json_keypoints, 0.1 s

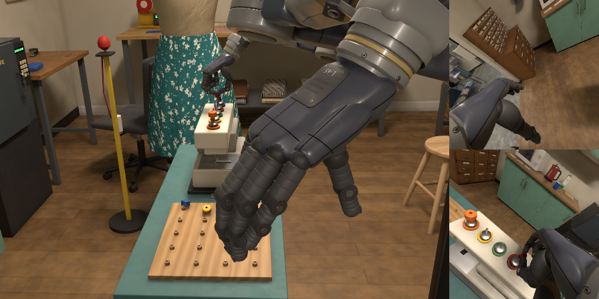R 449 -618 253, -1 13 -99, 99 11 0, 3, tips 18 33 106, 19 58 109, 6 45 63, -10 42 56, -22 42 51. L 379 469 451, 0 0 -100, -96 -29 0, 96, tips 15 12 123, 21 -106 124, 4 -106 125, -13 -107 122, -28 -104 102. Base. Camera 437 805 661, 0 -92 -39, -100 2 -4
{"right": {"points": [450.7, -634.0, 372.2, 437.8, -619.7, 253.2, 460.4, -617.1, 253.2], "thumb": [17.9, 33.5, 106.2], "index": [18.8, 57.7, 108.6], "middle": [6.2, 44.8, 62.5], "ring": [-9.8, 42.1, 56.3], "little": [-21.9, 41.6, 51.3]}, "left": {"points": [378.8, 469.0, 571.4, 323.2, 451.8, 451.5, 434.1, 485.9, 451.4], "thumb": [15.1, 12.0, 123.1], "index": [21.1, -105.7, 124.2], "middle": [4.0, -106.2, 125.3], "ring": [-12.5, -106.9, 121.5], "little": [-28.1, -104.4, 102.2]}, "base": [0.0, 0.0, 0.000]}

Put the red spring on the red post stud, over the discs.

{"right": {"points": [450.6, -634.7, 367.4, 438.9, -620.3, 248.4, 459.1, -618.1, 248.4], "thumb": [18.1, 40.2, 102.8], "index": [19.8, 48.8, 103.9], "middle": [6.2, 44.8, 62.4], "ring": [-9.9, 41.8, 56.3], "little": [-21.4, 41.2, 51.7]}, "left": {"points": [378.8, 469.3, 571.4, 323.3, 451.9, 451.5, 434.1, 485.9, 451.3]}}
